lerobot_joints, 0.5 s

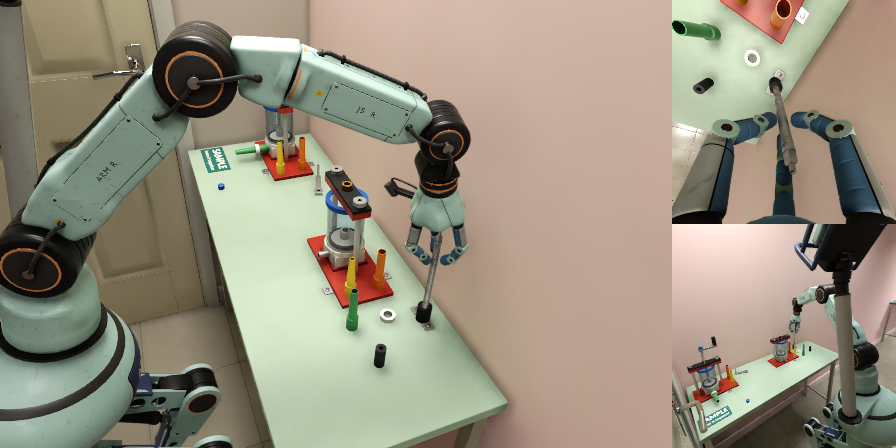R joints 15 27 74 7 60 -18, 586 -141 172, 15 1 -99, 99 1 15, 20, tips 0 -18 147, 16 9 147, -16 9 146. Torso joints 107. Base. Camera 158 -691 741, 31 73 -60, 93 -36 3
{"j1.pos": 15.1, "j2.pos": 26.7, "j3.pos": 73.5, "j4.pos": 6.6, "j5.pos": 59.7, "j6.pos": -18.1, "grip.pos": 14, "thumb_x.pos": 0.0, "thumb_y.pos": -18.1, "thumb_z.pos": 146.5, "index_x.pos": 15.6, "index_y.pos": 8.8, "index_z.pos": 146.5, "middle_x.pos": -15.7, "middle_y.pos": 9.1, "middle_z.pos": 146.5, "t1.pos": 107.0, "forward.pos": 0.0, "left.pos": 0.0, "turn_left.pos": 0.0}

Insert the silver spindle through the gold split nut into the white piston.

{"j1.pos": 15.1, "j2.pos": 26.9, "j3.pos": 73.7, "j4.pos": 6.6, "j5.pos": 59.3, "j6.pos": -18.1, "grip.pos": 8, "thumb_x.pos": 0.0, "thumb_y.pos": -13.1, "thumb_z.pos": 146.5, "index_x.pos": 11.6, "index_y.pos": 6.8, "index_z.pos": 146.5, "middle_x.pos": -11.7, "middle_y.pos": 7.1, "middle_z.pos": 146.5, "t1.pos": 107.0, "forward.pos": 0.0, "left.pos": 0.0, "turn_left.pos": 0.0}
